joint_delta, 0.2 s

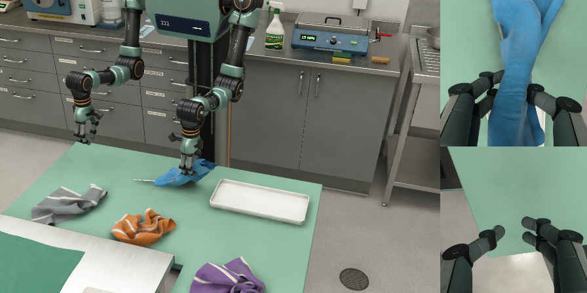R joints 13 -2 95 -2 -108 0, 481 -229 937, 0 0 -100, 100 0 0, 22, tips 0 -21 145, 12 19 146, -12 19 147. L joints 15 -4 91 -3 -106 -2, 498 216 931, 0 0 -100, -100 4 0, 7, tips 0 13 142, 12 -16 147, -12 -6 143. Torso joints 861. Base. Camera 1655 821 1884, -77 -33 -55, -40 92 1

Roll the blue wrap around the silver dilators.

R500500500500500500499t500500500i500500500m500500500 L500500501500499500493t500484492i500519492m500509496 B500500500
